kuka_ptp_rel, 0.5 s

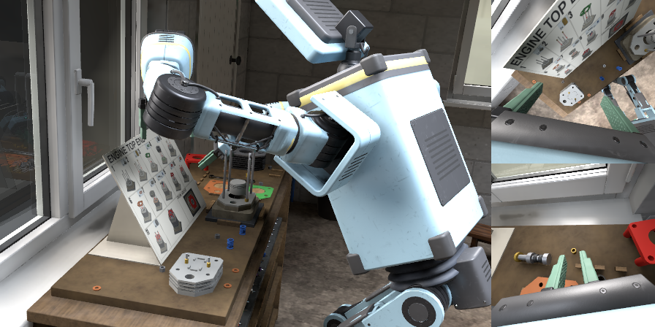R joints 112 33 -105 69 -87 24 -5, 726 -160 88, 55 45 -70, 64 -77 1, 26. L joints 147 64 -94 112 -71 104 20, 439 328 341, -1 0 -100, -51 -86 0, 110. Torso joints 362. Base. Camera -434 1259 665, 54 -79 -29, -81 -58 7

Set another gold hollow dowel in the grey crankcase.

R: PTP_REL {A1 -2.49, A2 -2.96, A3 1.99, A4 -5.21, A5 2.85, A6 0.36, A7 -4.56}
L: PTP_REL {A1 -0.07, A2 -0.02, A3 -0.03, A4 -0.15, A5 -0.06, A6 -0.03, A7 -0.14}
